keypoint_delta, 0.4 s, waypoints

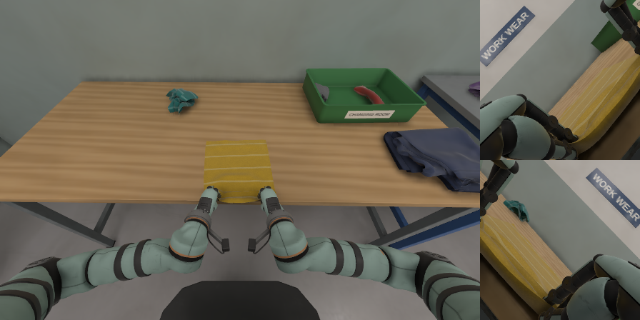R 70 517 263, -8 84 53, -12 -54 84, 0, tips 14 27 106, 21 39 104, 2 40 107. L -76 517 263, 7 84 53, -12 54 -84, 0, tips 13 -34 106, 23 -41 105, 2 -42 106. Base. Head 0 43. Camera 541, 0 78 62, 100 0 0

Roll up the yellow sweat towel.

R499486482502508480502512481t501523492i495492496m502493496 L500486486498510481498513483t502477492i494510496m502508496 B500500500
